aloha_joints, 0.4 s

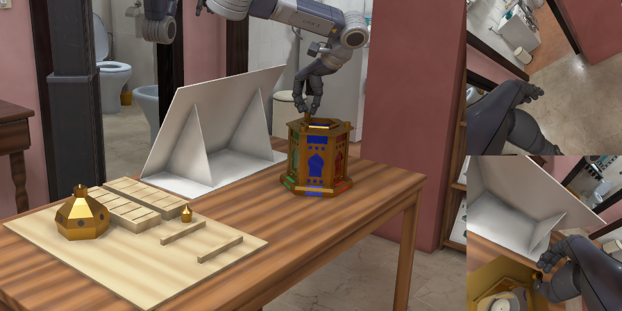R joints 26 64 -83 35 101 -92 -124, 514 -197 185, 1 1 -100, -63 78 0, 17, tips 14 31 124, 24 63 125, 7 63 125, -10 40 66, -22 39 60. L joints 79 20 -11 119 9 -102 -3, 244 548 355, 0 0 -100, -50 -86 0, 96, tips 15 12 123, 21 -106 124, 4 -106 125, -13 -107 122, -28 -104 102. Torso joints 792. Base. Camera 283 -1621 553, 3 94 -33, 100 -3 1
[1.385, 0.349, -0.191, 2.083, 0.152, -1.779, -0.059, 1.00, 0.015, 0.012, 0.123, 0.021, -0.106, 0.124, 0.004, -0.106, 0.125, -0.013, -0.107, 0.122, -0.028, -0.104, 0.102, 0.457, 1.112, -1.445, 0.603, 1.761, -1.600, -2.157, 0.17, 0.014, 0.031, 0.124, 0.024, 0.063, 0.125, 0.007, 0.063, 0.125, -0.010, 0.040, 0.066, -0.022, 0.039, 0.060, 0.792, 0.000, 0.000, 0.000]

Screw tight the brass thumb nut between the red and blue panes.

[1.386, 0.349, -0.190, 2.085, 0.154, -1.781, -0.060, 1.00, 0.015, 0.012, 0.123, 0.021, -0.106, 0.124, 0.004, -0.106, 0.125, -0.013, -0.107, 0.122, -0.028, -0.104, 0.102, 0.157, 1.164, -1.499, 0.275, 1.643, -1.790, -2.736, 0.17, 0.014, 0.031, 0.125, 0.024, 0.063, 0.125, 0.007, 0.063, 0.125, -0.010, 0.040, 0.066, -0.021, 0.040, 0.059, 0.792, 0.000, 0.000, 0.000]
